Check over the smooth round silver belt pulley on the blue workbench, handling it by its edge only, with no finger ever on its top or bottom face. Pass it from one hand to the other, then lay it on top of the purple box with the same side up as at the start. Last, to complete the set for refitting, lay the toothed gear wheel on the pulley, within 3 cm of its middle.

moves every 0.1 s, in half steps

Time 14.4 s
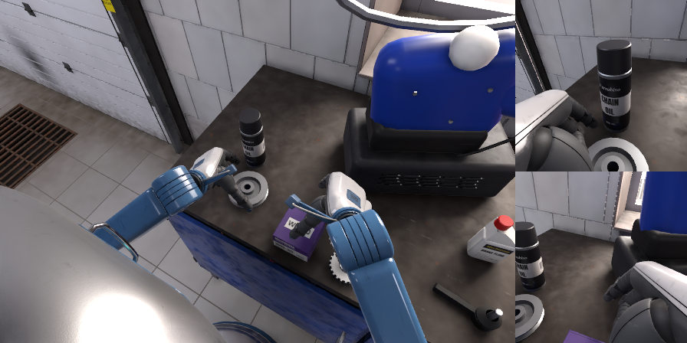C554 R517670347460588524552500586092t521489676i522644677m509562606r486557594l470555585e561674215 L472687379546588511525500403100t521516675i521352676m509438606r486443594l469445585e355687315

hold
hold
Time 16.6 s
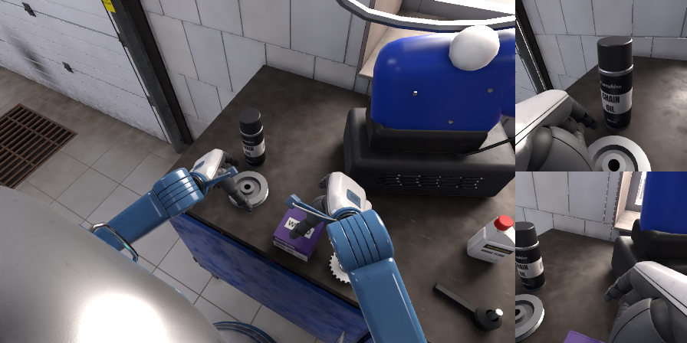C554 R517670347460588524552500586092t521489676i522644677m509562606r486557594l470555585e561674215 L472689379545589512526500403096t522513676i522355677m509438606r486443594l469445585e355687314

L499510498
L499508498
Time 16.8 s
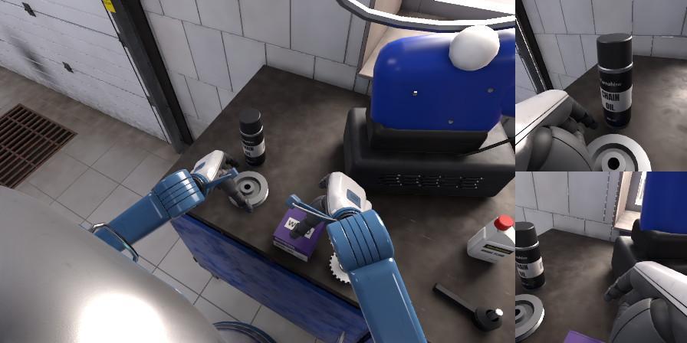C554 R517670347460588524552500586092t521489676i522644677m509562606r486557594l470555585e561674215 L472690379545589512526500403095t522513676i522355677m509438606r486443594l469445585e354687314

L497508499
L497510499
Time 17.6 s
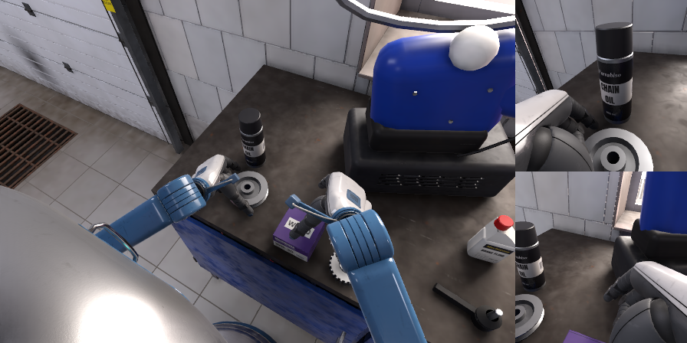C554 R517670347460588524552500586092t521489676i522644677m509562606r486557594l470555585e561675215 L471695379545589512526500403095t522513676i522355677m509438606r486443594l469445585e352686313

R499498498 Le499500498
L499500498
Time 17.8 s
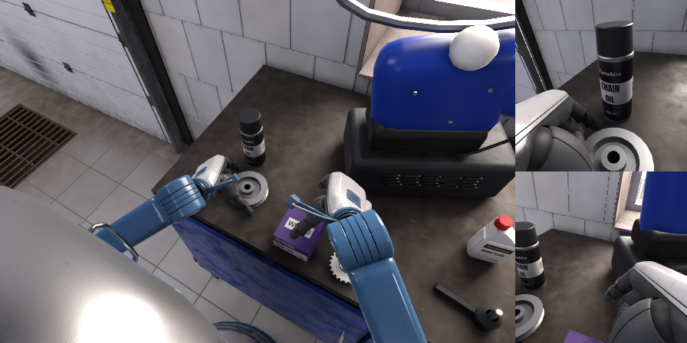C554 R517670347460588524552500586092t521489676i522644677m509562606r486557594l470555585e561674215 L471695379545589512526500403095t522513676i522355677m509438606r486443594l469445585e351686313

hold
hold
Li500502501
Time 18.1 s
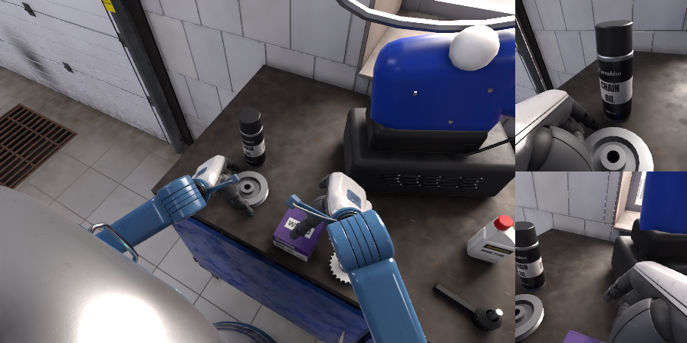C554 R517670347460588524552500586092t521489676i522644677m509562606r486557594l470555585e561674215 L472695379545589512526500403095t522513676i522355677m509438606r486443594l469445585e352686313

Lt500496501i500508501
Lt500495501
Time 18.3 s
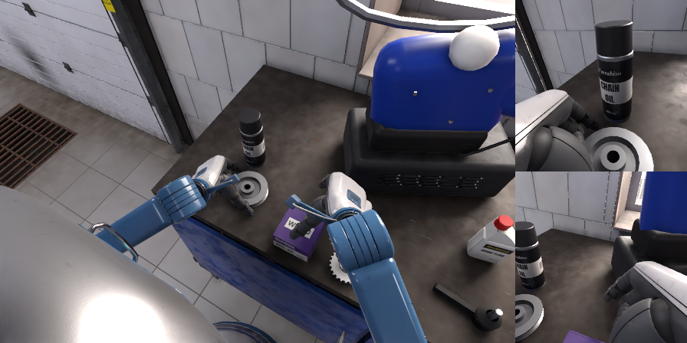C554 R517670347460588524552500586092t521489676i522644677m509562606r486557594l470555585e561674215 L471695379545589512526500403092t522512676i522358678m509438606r486443594l469445585e352686313

Lt500495500i500505500
Lt500497500i500504500
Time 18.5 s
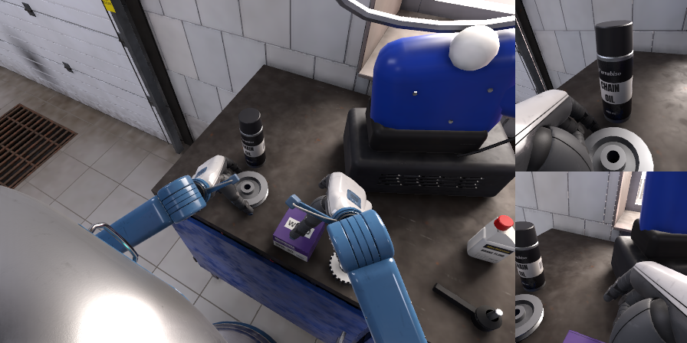C554 R517670347460588524552500586092t521489676i522644677m509562606r486557594l470555585e561674215 L472695379545589512526500403086t522507677i522363678m509438606r486443594l469445585e352686313

Lt500497500i500505500
Lt500496500i500504500
Li500504500
Lt500501500i499500500
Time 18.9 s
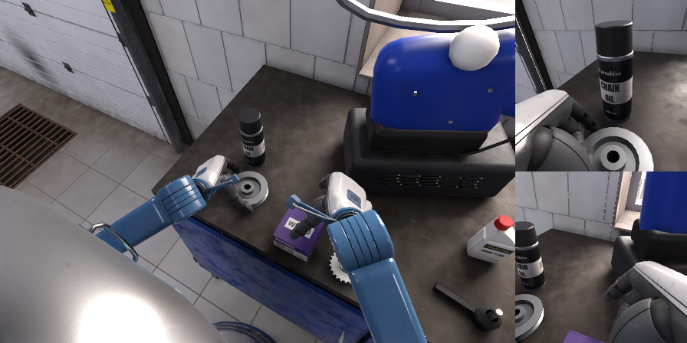C554 R517670347460588524552500586092t521489676i522644677m509562606r486557594l470555585e561674215 L472695379545589512526500403080t522505677i521368678m509438606r486443594l469445585e352686313

Lt500487502i500514501m500500498r500499498l501499498
Lt500470502i501530500m500501495r500500496l501499496
Lt501458500i503542498r500500496
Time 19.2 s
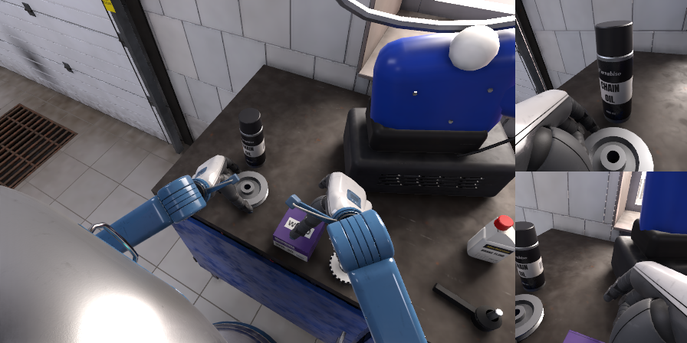C554 R517670347460588524552500586092t521489676i522644677m509562606r486557594l470555585e561674215 L472695379545589512526500403077t522502677i521370678m509438603r486443592l470444583e351686313

Lm500500495r500500496l501499496
Lt501458499i503542497m501500495r500500496l501499496
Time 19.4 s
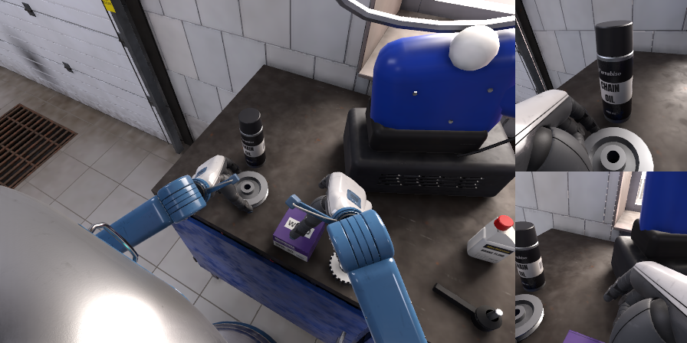C554 R517670347460588524552500586092t521489676i522644677m509562606r486557594l470555585e561674215 L471695379545589512526500403076t522502677i521371678m509439600r486443589l470444580e352686313

Lm501500496r500499496
Lm500500496r500499496l500499497
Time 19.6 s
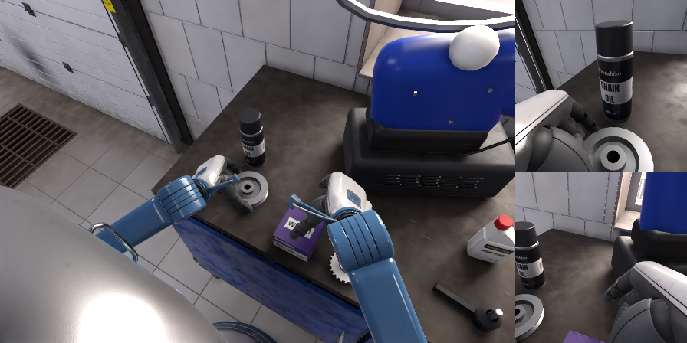C554 R517670347460588524552500586092t521489676i522644677m509562606r486557594l470555585e561674215 L472695379545589512526500403076t521501677i521370678m509439597r486443586l470443578e352686312

L500492500m500500496r500499496l500499497
L498484501502504499500m500500496r500499496l500499497
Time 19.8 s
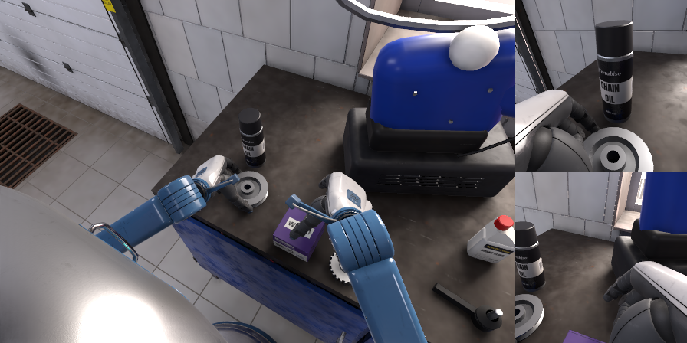C554 R517670347460588524552500586092t521489676i522644677m509562606r486557594l470555585e561674215 L472695379545589512526500403076t521501677i521370678m509438594r486442584l470442576e352686313

L501468497502508499500t502459499m500499496r499499497l500499497
L502450495500514500500
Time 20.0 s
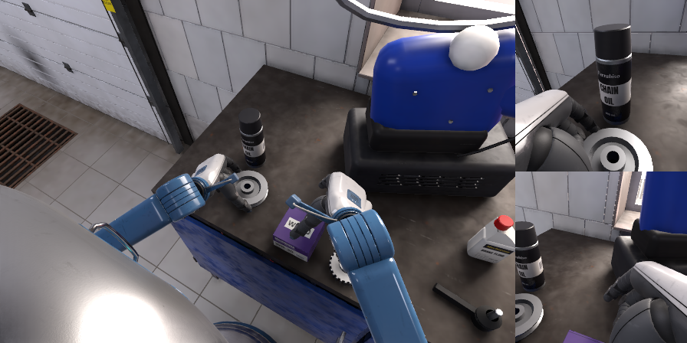C554 R517670348460588524552500586092t521489676i522644677m509562606r486557594l470555585e561674215 L472693379545589511523501403076t520501677i521370678m509438591r486442582l469441574e351686314

L511440490499518498500t504459499m500498498r499498498e507494544
L520436484499524498500
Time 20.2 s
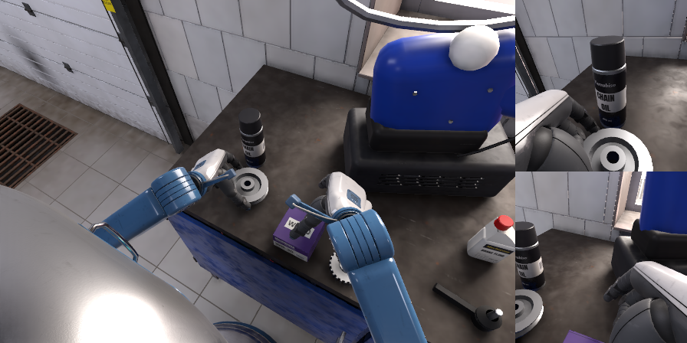C554 R517670347460588524552500586092t521489676i522644677m509562606r486557594l470555585e561674215 L473687378546589508517500402076t520501677i521371678m509437590r486441581l469441573e352685318

L527444480499530498500
L529454479500536500500
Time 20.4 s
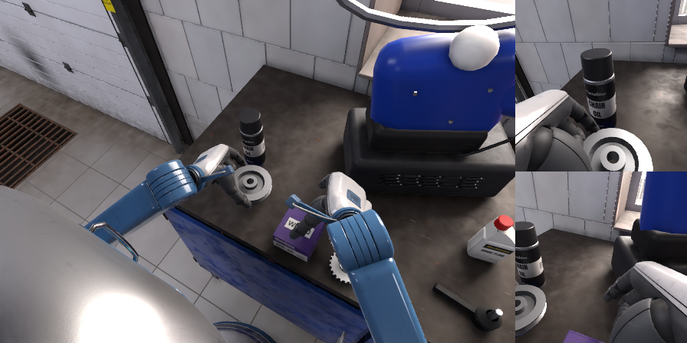C554 R517670347460588524552500586092t521489676i522644677m509562606r486557594l470555585e561674215 L476682376546589504508500400077t520502677i521371678m509436589r485440580l469441573e353685323

L530466476499538498500
L535466474501540497500
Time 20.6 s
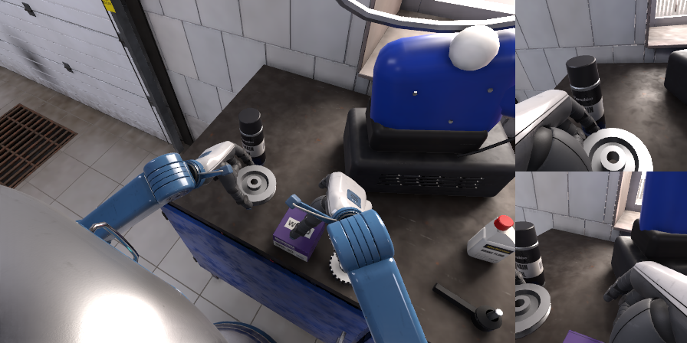C554 R517670347460588524552500586092t521489676i522644677m509562606r486557594l470555585e561674215 L479679373546589498494500400077t520502677i521371678m509436589r485440580l469441573e353683327

L540468470499540496500e501482557
L544468469499540496500e508480559
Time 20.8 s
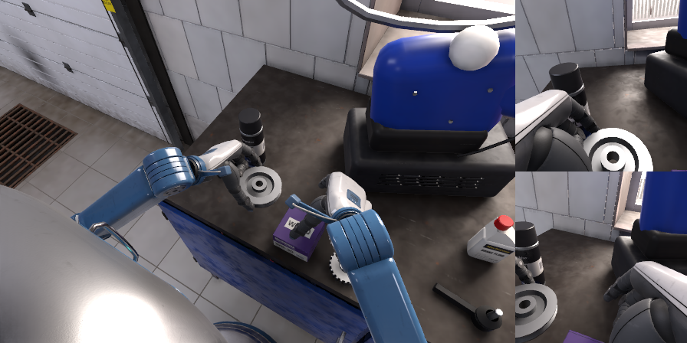C554 R517670347460588524552500586092t521489676i522644677m509562606r486557594l470555585e561675215 L483676370545589492481501402077t520502677i521371678m509436589r485440580l469441573e353682333

L542472470499540496500
L539476473499540498500t505459499r500498499
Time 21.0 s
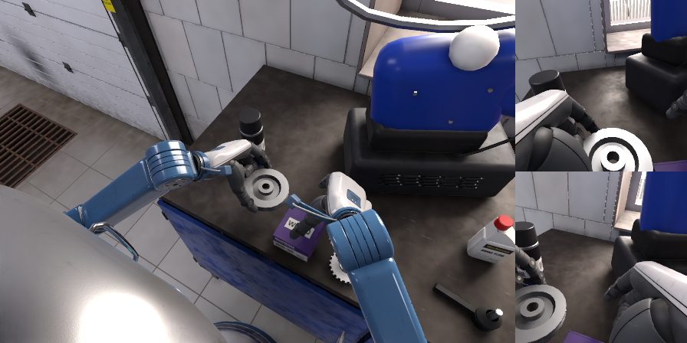C554 R517670347460588524552500586092t521489676i522644677m509562606r486557594l470555585e561674215 L488674367544589485467500405077t520502677i521371678m509436589r485440580l469441573e355680338

L541478472499534498500
L550480467499524496500
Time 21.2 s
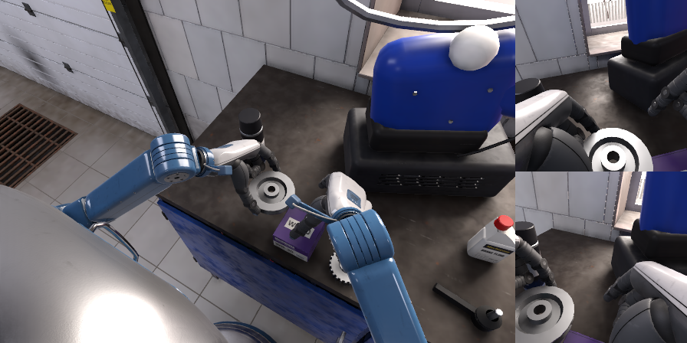C554 R517670347460588524552500586092t521489676i522644677m509562606r486557594l470555585e561674215 L492672364541589480456500410077t521502677i521371678m509436589r486439580l469441573e357678343

L552484462499514496500
L551490465
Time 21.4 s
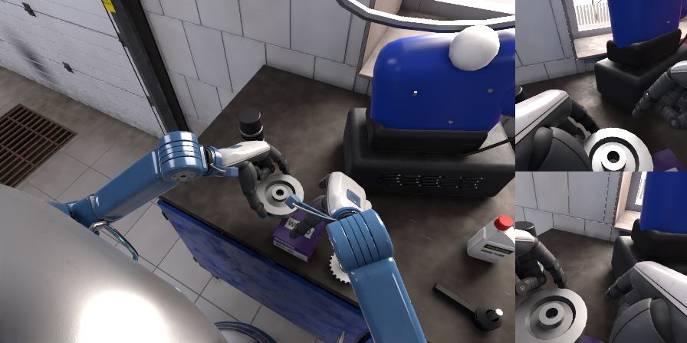C554 R517670348460588524552500586092t521489676i522644677m509562606r486557594l470555585e561674215 L497671360541588477451500413077t522502677i521371678m509436589r486439580l469441573e363679344

L543494472499504498500
L533496480
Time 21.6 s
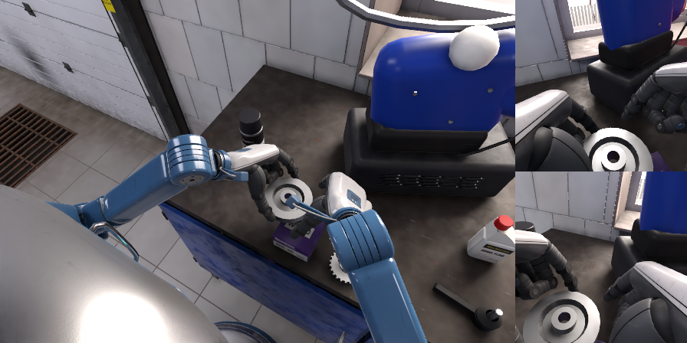C554 R517670347460588524552500586092t521489676i522644677m509562606r486557594l470555585e561674215 L502671357541588477450500414077t522502677i521371678m509436589r486439580l469441573e368681344

L518496485
hold
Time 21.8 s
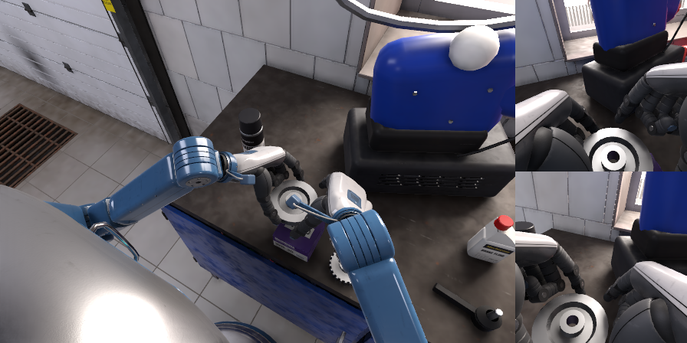C554 R517670347460588524552500586092t521489676i522644677m509562606r486557594l470555585e561674215 L505671356540588476449500414077t522502677i521371678m509436589r486439580l469441573e371682343

hold
hold
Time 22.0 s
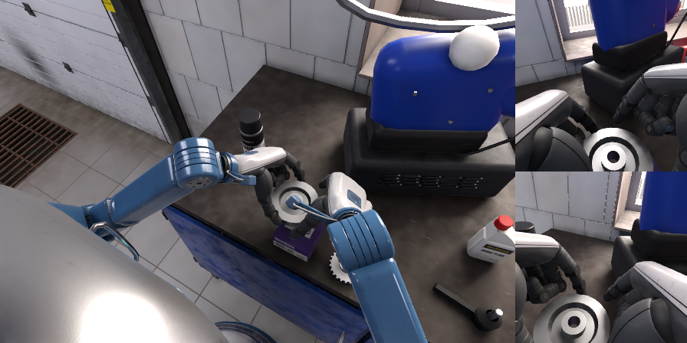C554 R517670347460588524552500586092t521489676i522644677m509562606r486557594l470555585e561674215 L505671355540588476449500414077t522502677i521371678m509436589r486439580l469441573e371682343

L497496499
R496498499
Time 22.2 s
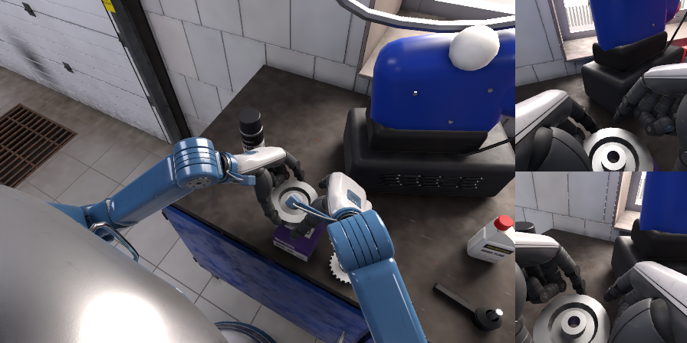C554 R517670347460588524552500586092t521489676i522644677m509562606r486557594l470555585e561674215 L505671355541588476449500414077t522502677i521371678m509436589r486439580l469441573e371682343

R487498505
R477496508
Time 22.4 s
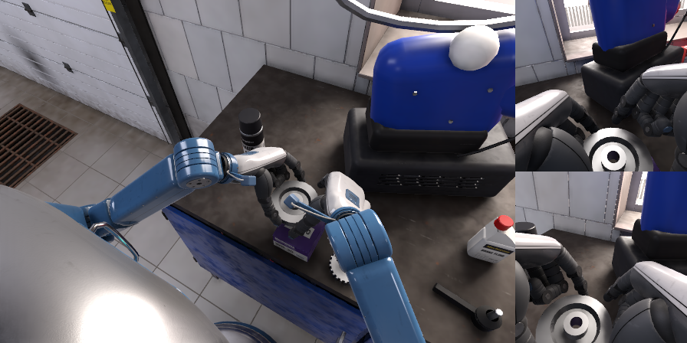C554 R516670348460588524552500586092t521489676i522644677m509562606r486557594l470555585e560675216 L505671355541588476449500414077t522502677i521371678m509436589r486439580l469441573e371682343

R472496510
R471496513
